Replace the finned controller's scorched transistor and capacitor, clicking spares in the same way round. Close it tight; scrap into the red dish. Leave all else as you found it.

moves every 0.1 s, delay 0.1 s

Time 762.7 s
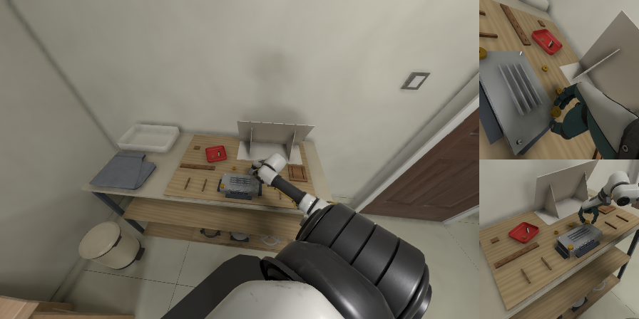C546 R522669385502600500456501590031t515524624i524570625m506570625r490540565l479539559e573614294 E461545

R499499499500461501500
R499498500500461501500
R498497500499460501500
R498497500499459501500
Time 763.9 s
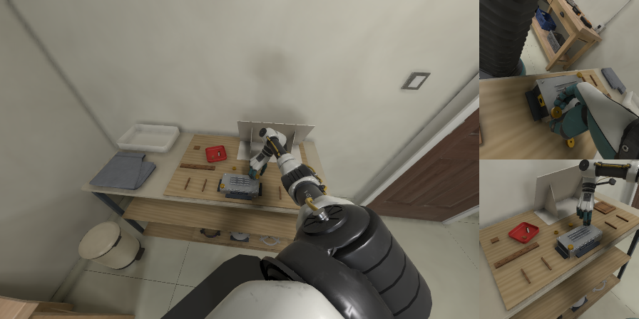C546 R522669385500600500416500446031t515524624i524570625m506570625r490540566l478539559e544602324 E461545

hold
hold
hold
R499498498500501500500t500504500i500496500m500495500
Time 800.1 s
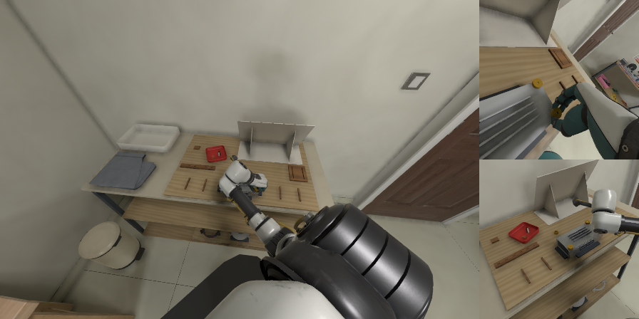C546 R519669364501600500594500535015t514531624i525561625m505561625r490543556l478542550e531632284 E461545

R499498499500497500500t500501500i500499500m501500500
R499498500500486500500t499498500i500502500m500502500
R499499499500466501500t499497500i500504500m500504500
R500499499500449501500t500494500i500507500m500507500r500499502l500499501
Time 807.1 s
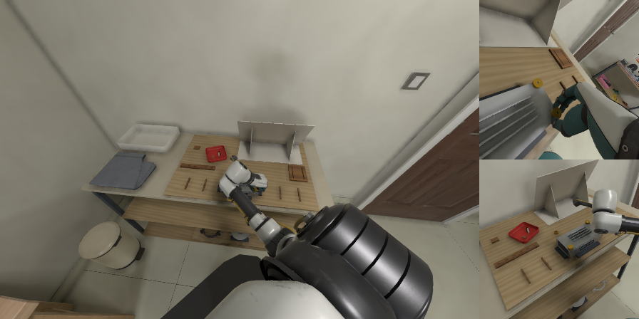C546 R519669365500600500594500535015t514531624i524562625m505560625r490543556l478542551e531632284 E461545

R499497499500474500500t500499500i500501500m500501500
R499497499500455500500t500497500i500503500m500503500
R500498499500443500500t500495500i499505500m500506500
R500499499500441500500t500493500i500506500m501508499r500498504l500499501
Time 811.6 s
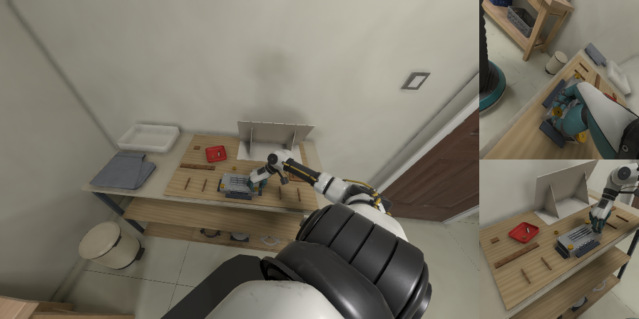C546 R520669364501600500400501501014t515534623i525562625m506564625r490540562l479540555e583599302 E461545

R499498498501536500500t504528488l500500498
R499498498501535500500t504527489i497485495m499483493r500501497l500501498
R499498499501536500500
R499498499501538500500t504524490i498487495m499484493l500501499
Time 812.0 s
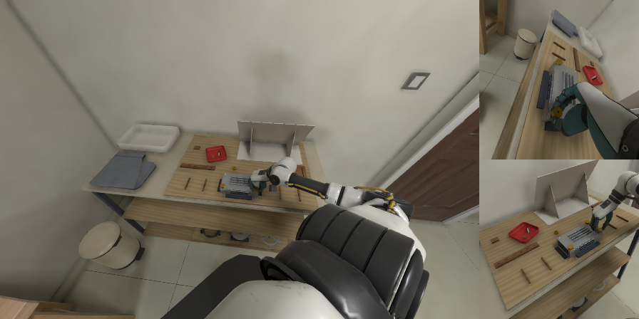C546 R520669364501600499413501549015t514533623i524562625m507564625r490540558l479540553e589597294 E461545

R499498499501542500500t504523491i498487495m499485493r499501499l500501499
R499498499501547500500t503521492i497488496m499486494l500501499
R499498499501552499500t503520492i497489496m499487494r500501499l500501499
R499498500500555499500r500501499
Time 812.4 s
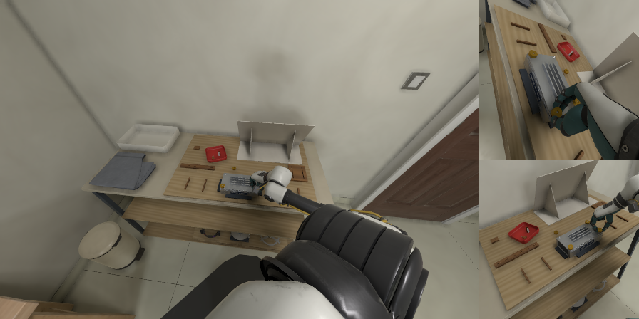C546 R519669364500600500453500588015t515533623i525563625m506563625r490541557l478541552e583611282 E461545

R499498500500557499500r500502499
R499498500500557499500t501519493m500489495
R500498500500557499500t500516495i498490497m500491496
R500498500500558499500
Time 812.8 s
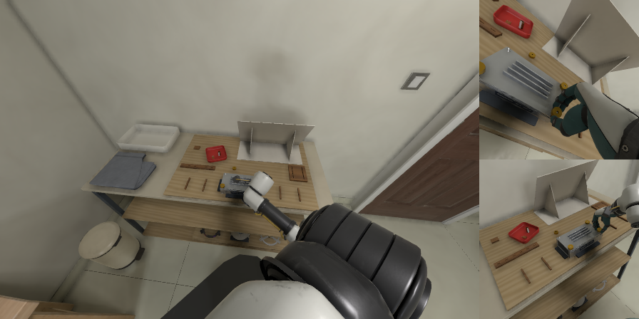C546 R519669364499600500537501593015t517533623i524563625m506563625r490543556l478542551e551631275 E461545

R500498500500558499500t500517494
R500498499500555499500
R500498499500538499500
Rt501519493m500491496
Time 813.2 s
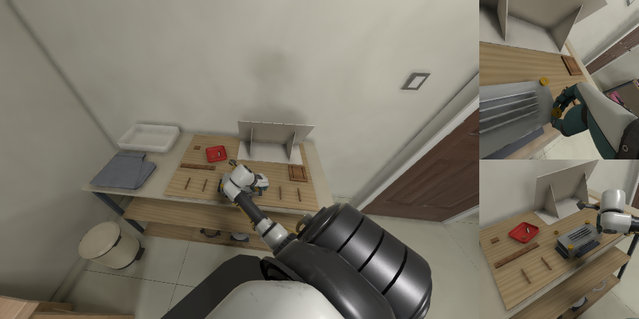C546 R519669365499600500588501548015t516532624i524562625m506562625r490543556l478542551e535632282 E461545

R501497498500503499500t502520493
Rt502523491i498490496m500489495
Rt502526490i498488496m500488495
R500498499500498500500t501515495i498493498m500493497
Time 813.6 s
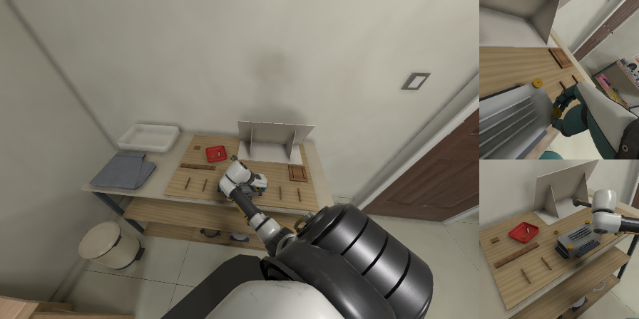C546 R519669364500600500594500534015t515532624i524562625m506562625r490543556l478542551e532632284 E461545

R500498499500496500500t500501500i500499500m500499500
R501498499500485500500t500498500i500502500m500502500
R501498499500466500500t500496500i500504500m500504500
R501498498500449500500t499495500i500506500m500506500r500499502l500499501
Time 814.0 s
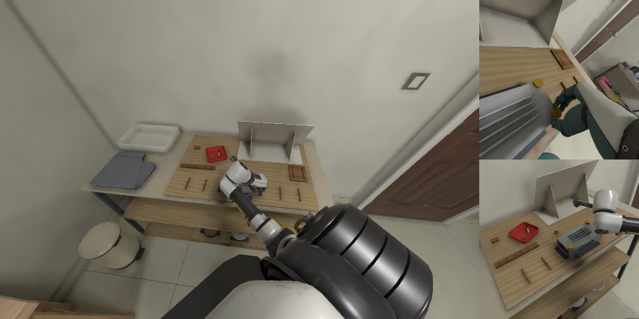C546 R519669365500600500591500541018t516530624i525563625m506563625r490543556l478542551e533632283 E461545

R500498498500441500500t499495500i499505500r500498504l500498504
R500498498500440500500m500503500r500497505l501497504
R499498499500440501500i500502500r500499506l501499505
R498499499500440501500r500500504
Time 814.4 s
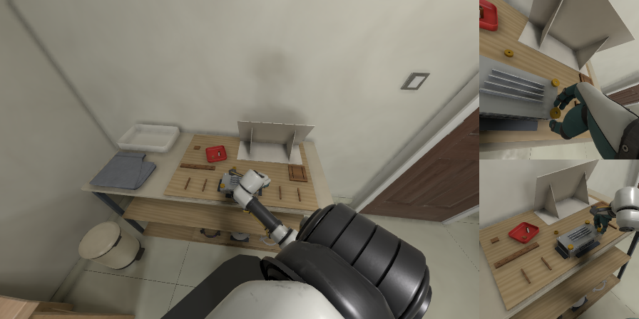C545 R520669365501600500540500591030t515524624i524569625m506569625r490541560l478539554e553630275 E461545

R498499499500440501500r500501503l500500503
R498498499500443501500r500500502
R498497499500449501500l500500502
R498497499500453501500r500499501
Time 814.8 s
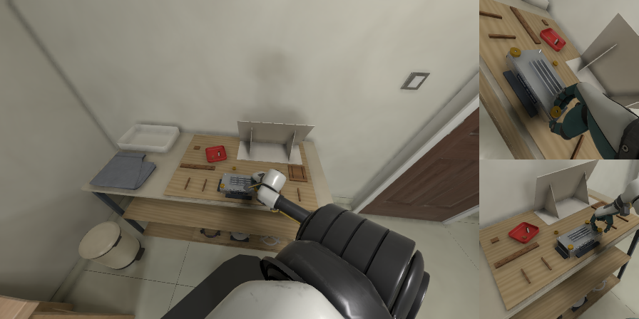C546 R520669365501600500454501589031t515523624i524570625m506570625r490541565l478539558e584609284 E461545

R498498499499457501500r500499501
R499498500499461501500
R499499501499464501500
R499498501500464501500
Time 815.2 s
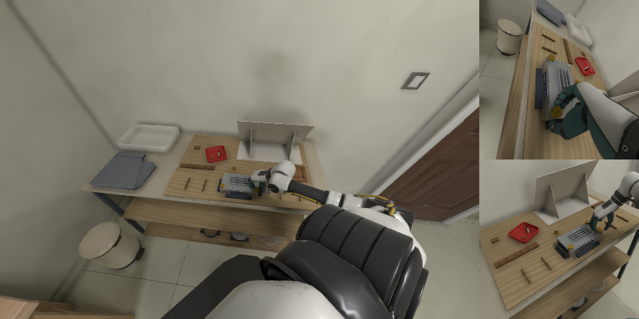C546 R520669364501600500416501555031t515523624i524570625m506570625r490540566l478539559e589598293 E461545

R498498500500462501500
R498497500500461501500
R498498500499458500500
R498498500499453500500
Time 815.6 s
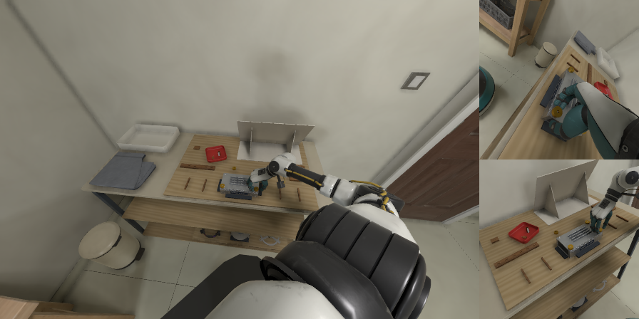C546 R520669365501600501400501507031t515523624i524570625m506569625r490540566l478539560e585598301 E461545

R497498499499447500500
R498498499499444500500
R498498499499448500500
R498498499499468499500
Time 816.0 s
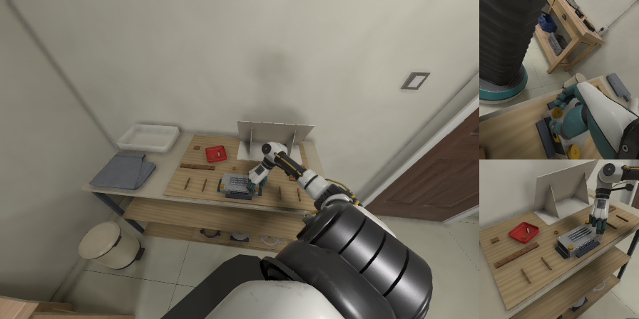C546 R520669365500600501419500441031t515523624i524570625m506569625r490540566l478539560e566608309 E461545

hold
hold
hold
R500498498500500500500
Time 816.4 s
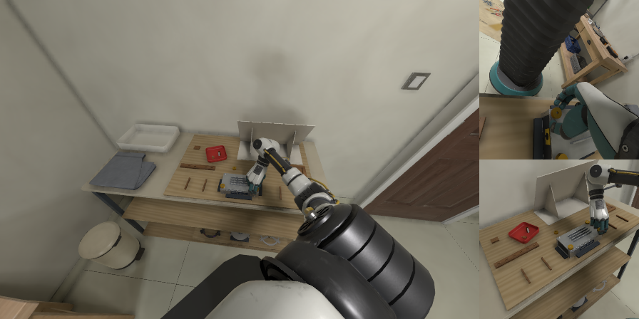C546 R520669365500600500439500421031t515523624i524570625m506569625r490540566l478539560e556611312 E461545

R499498499
Rt500508500i500493500m500495500
R499499499500502500500t500509500i500491500
R499499499500503500500t500504500i499496500m500495500
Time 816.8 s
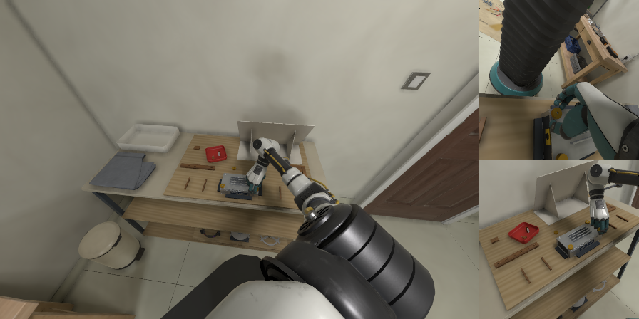C546 R519669365500600500439500421028t515525624i524568625m506568625r490540566l478539560e556611312 E461545

R500498499500504500500t500499500i499496500m500495500
R500498499500504500500t501508498i499496499m500496499l501500499
R500498499500507500500t502522493i498490497m500491496r500500497l501500497
R500498499500515500500t504531487i498485494m499487493
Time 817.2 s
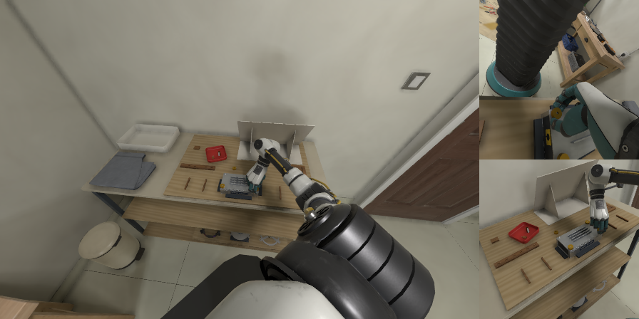C546 R519669365500600500435500424019t515529624i524563626m506563626r490540566l479539559e557611312 E461545

R500498499500531500500t503522492i498489496m499490495r500500497l501500497
R500498498501546500500t503523492i498487496m499489496r500500497l501500498
R500498498501553500500t504525490i498485495m500488495l500500498
R500498498501553500500t504530488i498482494m500486494r500500497l500500498
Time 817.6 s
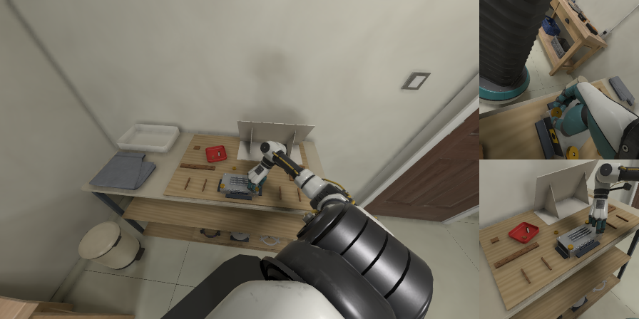C546 R520669364501600500411500454016t514532624i524563625m506562625r490540562l479539556e570607307 E461545

R500498498500547500500m500485493l500500498
R500498498500541500500t505527489i496484494m499486494r500501497l500501498
R499499498500537501500t506523491i496487495m499488495l500501498
R499499498501536500500t505519493i497489496m500491496
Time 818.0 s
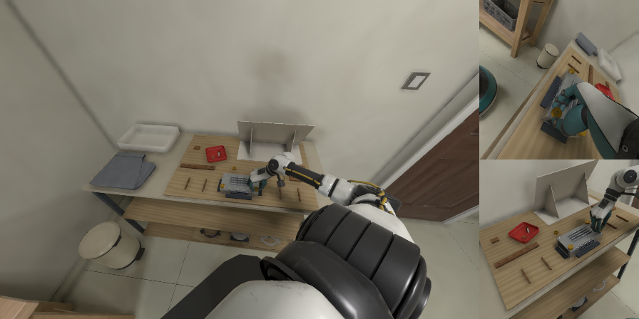C546 R519669364501600499402501517015t513532624i525562625m506563625r490540559l479540553e586597300 E461545

R499498498501536500500t505517494i498489496m500491496r499501499l500501499
R499498498501536500500l500501499
R499498498501539500500r500501499
R498498498501543500500t503519494i498487496m500490496r500501499l500501499
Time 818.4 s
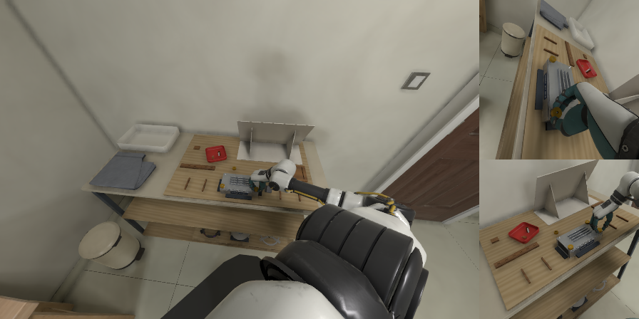C546 R519669364500600499421500562016t515532624i524563625m506563625r490541557l478541552e589600291 E461545

R498498499500547500500t503521492i498485495m500489495r500502499
R498498499500553499500t504523492m500488495
R499498499500556499500
R499498499501558499500t504522492m499489495
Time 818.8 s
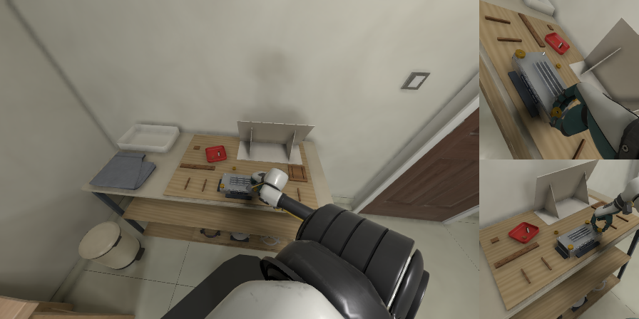C546 R519669364499600499483501599016t515532624i524563625m506563625r490543556l478542551e571622276 E461545

R499498500501558499500
R498498500500559499500t503521492i497486495m499491496
R498498500499558499500t502520493
R499498500499559499500
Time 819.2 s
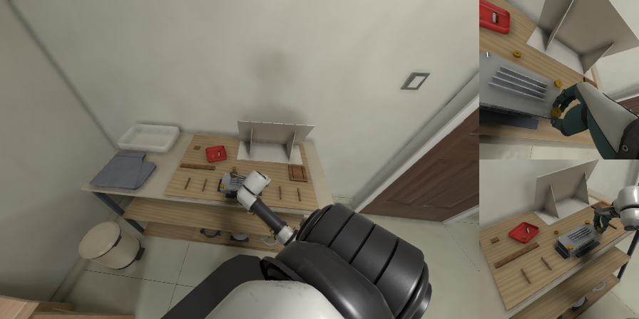C546 R519669365499600500549500587015t516532624i524563625m506562625r490543556l478542551e550631275 E461545

R499498500500553498500
R499498499500534498500
hold
Rt504521493i498488496
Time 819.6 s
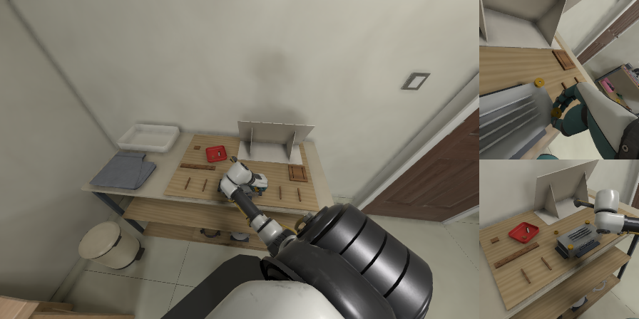C546 R519669364500600500593500536016t514531624i524562625m505561625r490543556l478542551e532632284 E461545

Rt503515495i498491497m501495498
Rt503514495
R500498499500499500500t501507498i499496499m500498499
R499498499500497500500t499500500i501500500m499500500
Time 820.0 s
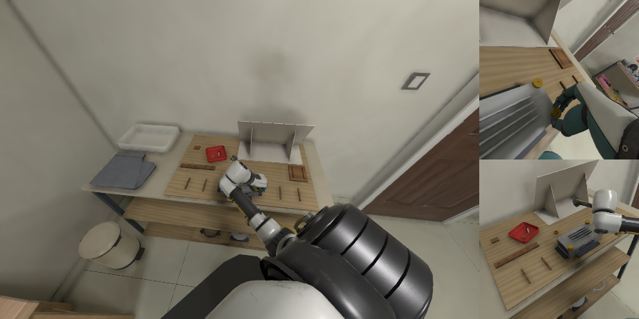C546 R519669364500600500594500535016t515531624i523563625m506562625r490543556l478542551e532632284 E461545

R499498499500483500500t499498500i500502500m499502500
R500498499500462500500t500496500i500504500m500504500
R501498499500446500500t500494500i499506500m500507500r500498502l500499502
R500498498500442500500m501507500r500499504l500499503
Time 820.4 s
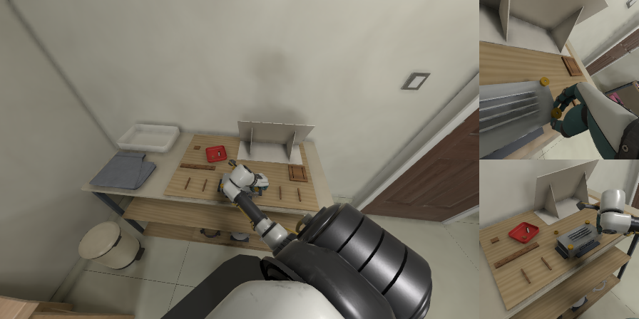C546 R520669365500600500577500564023t515527624i524566625m506565625r490543556l478542551e537632280 E461545

R500498498500441500500i500502500m501503500r500497505l501498506
R499499499500440501500r500499506l501499503
R499499499500441501500
R499498499500441501500r500501503l500500502
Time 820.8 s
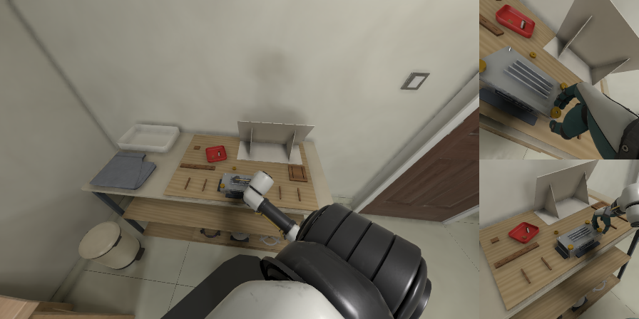C545 R519669365501600499506501600031t515524624i524570626m507570625r490540563l479540556e561627275 E461545

R499498499500444501500r500500502
R499498500500450501500r500500502
R499498500500455501500l500500502
R499498501500459501500
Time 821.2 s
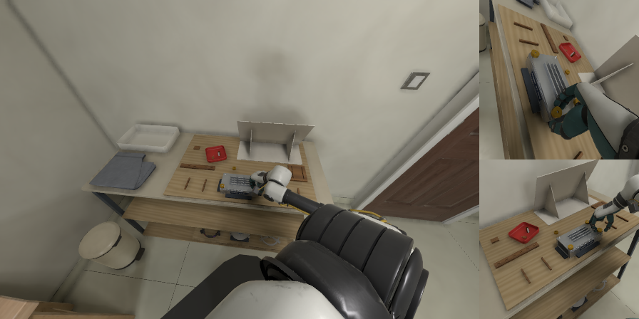C546 R519669364501600500437501578031t515524624i524570625m507570625r490540565l478540558e584608284 E461545

R499498501499462501500
R500499501499464500500l501499501
R500498501499464500500
R499498501500462500500
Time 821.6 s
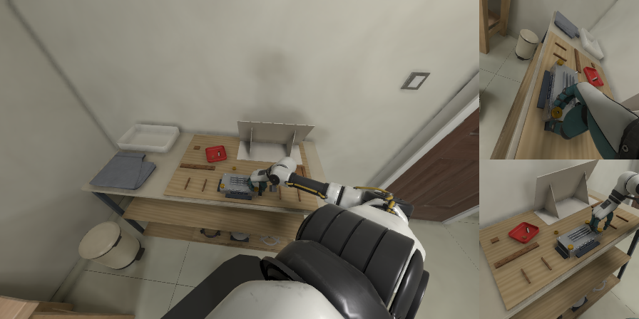C546 R520670364501600500407501536031t515524624i524570625m507570625r490540566l479539560e589597296 E461545

R498497501499461501500
R498498500499457501500
R499498500499452500500
R499498499500447500500
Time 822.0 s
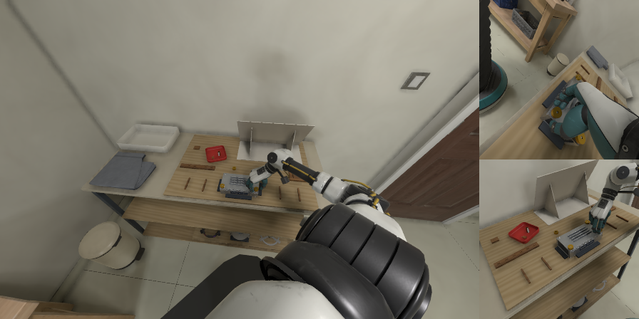C546 R519669365500600500402500481031t515524624i524570625m507570625r490540566l479539560e581601303 E461545

R498498499499443500500
R498498499499451499500
R497498499499472499500
R500498499
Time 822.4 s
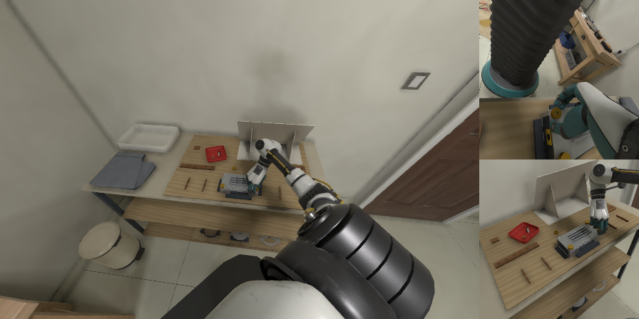C546 R519669364499600500436500423031t515524624i524570625m507570625r490540566l479539560e559611311 E461545

hold
hold
hold
hold
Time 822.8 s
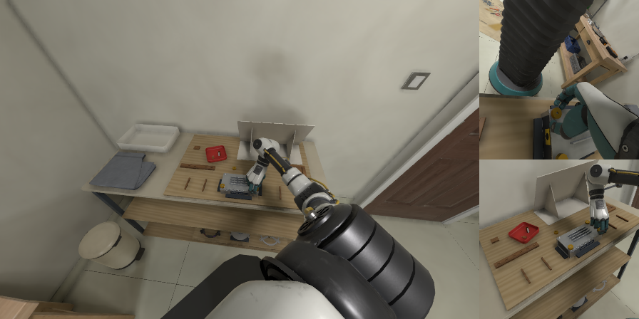C546 R519669365500600500438500421031t515524624i524570625m507570625r490540566l479539560e555611312 E461545

R499499499500501499500t500505500i500495500m500496500
R499499499500502499500
R500499499500503500500i500494500m500496500
R500498499500504500500t500504500i500495500m500496500
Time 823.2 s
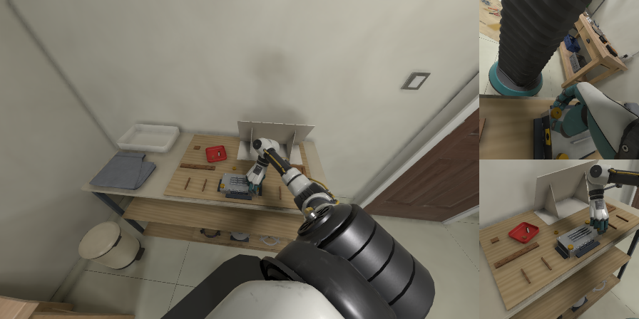C546 R519669365501600500437500422023t515528624i524565626m507566625r490540566l479539560e556611312 E461545

R500498498500507500500t500504500m500496500
R500498498500513500500t500504500i500499499m500499500
R500499499501528500500t501509497i499494498m499496498r500500499l500500499
R501499499501543500500t503520493i498489496m499491496r500500497l500500497
